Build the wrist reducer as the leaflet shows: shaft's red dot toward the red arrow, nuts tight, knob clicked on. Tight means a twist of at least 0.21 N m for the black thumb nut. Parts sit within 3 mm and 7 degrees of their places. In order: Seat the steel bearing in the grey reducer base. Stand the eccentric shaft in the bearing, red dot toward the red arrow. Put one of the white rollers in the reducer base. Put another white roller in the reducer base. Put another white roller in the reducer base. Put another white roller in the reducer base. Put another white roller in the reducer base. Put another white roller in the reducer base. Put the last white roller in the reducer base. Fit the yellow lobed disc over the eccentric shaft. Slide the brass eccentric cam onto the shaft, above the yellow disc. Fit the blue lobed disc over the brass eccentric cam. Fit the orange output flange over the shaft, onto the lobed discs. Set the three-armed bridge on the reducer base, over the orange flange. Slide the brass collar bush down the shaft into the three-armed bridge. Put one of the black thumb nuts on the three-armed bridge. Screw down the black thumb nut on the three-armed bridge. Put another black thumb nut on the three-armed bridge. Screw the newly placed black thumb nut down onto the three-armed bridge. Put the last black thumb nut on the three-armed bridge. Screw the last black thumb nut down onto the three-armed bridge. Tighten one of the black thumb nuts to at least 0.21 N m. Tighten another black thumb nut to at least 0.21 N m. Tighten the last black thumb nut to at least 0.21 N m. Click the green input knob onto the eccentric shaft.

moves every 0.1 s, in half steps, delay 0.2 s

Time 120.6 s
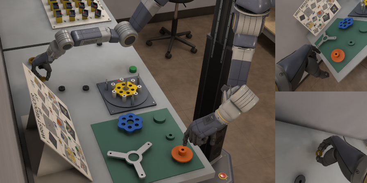C539 R405773607499600500401499516021t515527624i524564625m506563625r490540559l479540553e497737645 L562749489499600500600501509055t515501625i515405625m506457574r490459565l479461560e603746546

R581482487500420498500
R577484487500420498500r499501499l500501499
R576484490500420498500
R574482490500420498500
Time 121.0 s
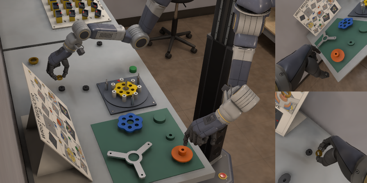C539 R424768604499600501409500459021t515527624i524564625m506563625r490541557l479541552e509745654 L562749489499600500600501510055t515501625i515405625m506457574r490459565l479461560e603746545

R571482489498422498500r500501499
R571484489498422498500
R570486491500420500500
R570484491500420500500
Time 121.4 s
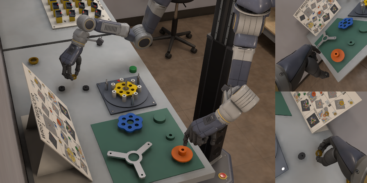C539 R440765601499600500448500415021t515527624i524564625m506563625r490542556l478542551e513746658 L562749489499600500600501510055t515501625i515405625m506457574r490459565l479461560e603746545

R570484491500422498500
R570484491500422498500e468484505
R572484491500420498500e466482503
R574484490502420498500
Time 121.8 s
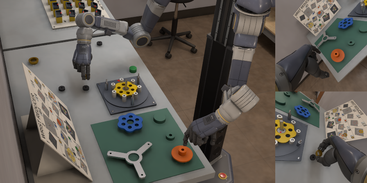C539 R455762599499600500505500400021t515527624i524564625m506563625r490543556l478542551e510745659 L562749489499600500600501510055t515501625i515405625m506457574r490459565l479461560e603746545

R577482487500422498500e463480500
R581482487500422498500e452470514
R585480488500420498500e441458521
R588480489500424498500e437452513
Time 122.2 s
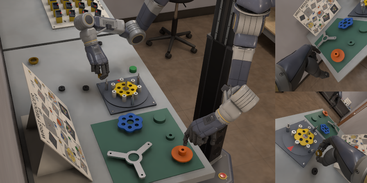C539 R471758596499600499561500421021t515527624i524564625m506563625r490543556l478542551e503741659 L562749489499600500600501510055t515501625i515405625m506457574r490459565l479461560e603746546

R588482489502432498500e441450502
R576492492502446498500e450456496
R550510495500466498500e469470500
R524520499500484498500e484484503
